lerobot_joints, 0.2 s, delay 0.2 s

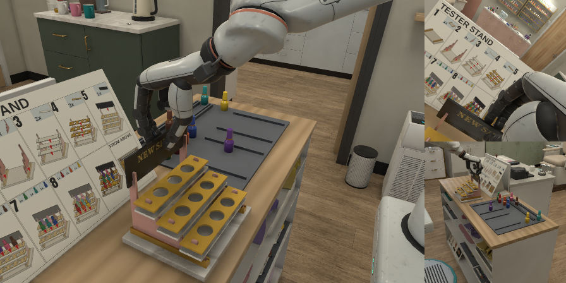R joints -25 0 112 -50 38 47, 628 199 197, 15 -1 -99, 99 -6 15, 14, tips 21 48 176, 34 84 178, 9 84 177, -14 59 84, -31 58 76. Torso joints 450. Base. Camera 299 673 509, 36 -79 -49, -90 -44 4
{"j1.pos": -25.4, "j2.pos": 0.5, "j3.pos": 111.7, "j4.pos": -50.1, "j5.pos": 37.6, "j6.pos": 47.4, "grip.pos": 11, "thumb_x.pos": 21.2, "thumb_y.pos": 48.3, "thumb_z.pos": 176.2, "index_x.pos": 33.9, "index_y.pos": 83.8, "index_z.pos": 177.9, "middle_x.pos": 9.2, "middle_y.pos": 84.1, "middle_z.pos": 177.5, "ring_x.pos": -14.2, "ring_y.pos": 58.5, "ring_z.pos": 83.8, "little_x.pos": -31.2, "little_y.pos": 57.5, "little_z.pos": 75.9, "t1.pos": 450.0, "forward.pos": 0.0, "left.pos": 0.0, "turn_left.pos": 0.0}

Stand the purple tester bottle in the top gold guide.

{"j1.pos": -25.0, "j2.pos": -0.9, "j3.pos": 109.1, "j4.pos": -47.1, "j5.pos": 41.0, "j6.pos": 41.5, "grip.pos": 12, "thumb_x.pos": 21.3, "thumb_y.pos": 46.3, "thumb_z.pos": 176.2, "index_x.pos": 33.9, "index_y.pos": 86.3, "index_z.pos": 177.9, "middle_x.pos": 9.2, "middle_y.pos": 86.6, "middle_z.pos": 177.5, "ring_x.pos": -14.1, "ring_y.pos": 57.1, "ring_z.pos": 92.6, "little_x.pos": -30.0, "little_y.pos": 56.5, "little_z.pos": 81.5, "t1.pos": 450.1, "forward.pos": -0.1, "left.pos": -0.1, "turn_left.pos": 0.0}
